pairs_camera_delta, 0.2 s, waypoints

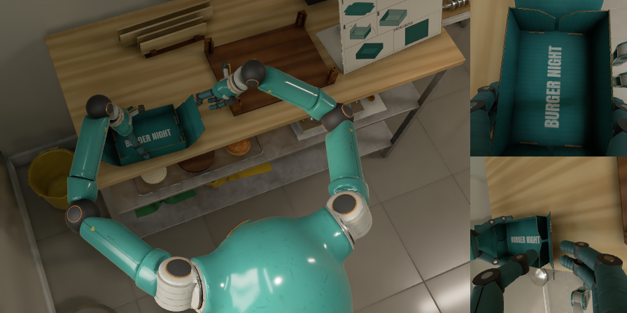R -89 -163 1735, -60 28 75, 78 -1 62, 30, tips 0 -24 145, 12 23 146, -12 23 146. L -299 -77 1782, 31 25 92, 33 88 -35, 126, tips 0 87 138, 12 -70 148, -12 -72 147. Base. Camera 1642, 7 -42 -90

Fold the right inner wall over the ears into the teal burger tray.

R: position x=+5 y=-2 z=+16 rotation rx=+1.5 ry=+1.7 rz=-0.7 grip=-1 thumb thumb_x=+0 thumb_y=+0 thumb_z=+0 index index_x=+0 index_y=+0 index_z=+0 | L: position x=+0 y=+2 z=+2 grip=-1 thumb thumb_x=+0 thumb_y=-11 thumb_z=+5 index index_x=+0 index_y=+7 index_z=+3 middle middle_x=+0 middle_y=+11 middle_z=+4 | base forward=+0 left=+0 turn_left=+0.0
